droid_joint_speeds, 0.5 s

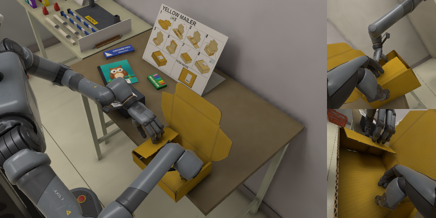R joints 21 62 -26 103 86 -62 -39, 552 -271 838, 2 -1 -100, 45 89 0, 28, tips 15 23 123, 25 66 124, 6 70 124, -15 71 121. L joints 30 29 -52 118 37 -47 7, 480 -119 904, 17 -36 -92, -39 83 -40, 47, tips 17 -15 123, 27 -80 125, 6 -78 124, -15 -79 121. Torso joints 628. Base. Camera 231 -826 1833, 28 64 -72, 92 -40 0

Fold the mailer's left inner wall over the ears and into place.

[0.00, 0.00, 0.00, 0.00, 0.00, 0.00, 0.00, 0.72, 0.000, 0.002, 0.000, 0.000, 0.000, 0.000, 0.000, 0.000, 0.000, 0.000, 0.000, 0.000, 0.35, -0.12, -0.07, -0.33, 0.43, -0.44, -0.01, 0.51, 0.000, 0.000, 0.000, 0.000, 0.000, 0.000, 0.000, 0.000, 0.000, 0.000, 0.000, 0.000, 0.000, 0.000, 0.000, 0.000]
